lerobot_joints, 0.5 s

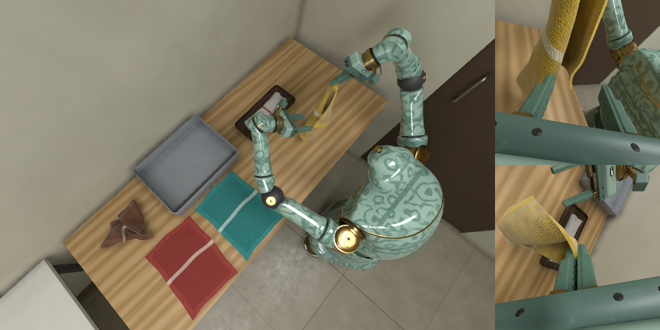R joints 152 30 -68 74 -108 118 -121, 571 -112 422, 42 49 -77, 49 59 64, 3. L joints 117 18 -57 62 -76 115 -81, 572 11 286, -49 -79 -37, -87 43 24, 59. Torso joints 88. Base. Camera 379 514 1180, 25 -22 -94, -72 -70 -2
{"right_j1.pos": 152.4, "right_j2.pos": 30.4, "right_j3.pos": -67.9, "right_j4.pos": 74.4, "right_j5.pos": -108.5, "right_j6.pos": 118.4, "right_j7.pos": -120.6, "right_grip.pos": 3, "left_j1.pos": 117.4, "left_j2.pos": 18.3, "left_j3.pos": -56.8, "left_j4.pos": 61.8, "left_j5.pos": -75.5, "left_j6.pos": 115.4, "left_j7.pos": -80.7, "left_grip.pos": 54, "t1.pos": 88.3, "forward.pos": 0.0, "left.pos": 0.0, "turn_left.pos": 0.0}

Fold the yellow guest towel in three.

{"right_j1.pos": 152.3, "right_j2.pos": 30.4, "right_j3.pos": -67.9, "right_j4.pos": 74.4, "right_j5.pos": -108.5, "right_j6.pos": 118.3, "right_j7.pos": -120.7, "right_grip.pos": 0, "left_j1.pos": 117.4, "left_j2.pos": 18.2, "left_j3.pos": -56.8, "left_j4.pos": 61.8, "left_j5.pos": -75.5, "left_j6.pos": 115.4, "left_j7.pos": -80.7, "left_grip.pos": 54, "t1.pos": 88.3, "forward.pos": 0.1, "left.pos": -0.1, "turn_left.pos": 0.0}
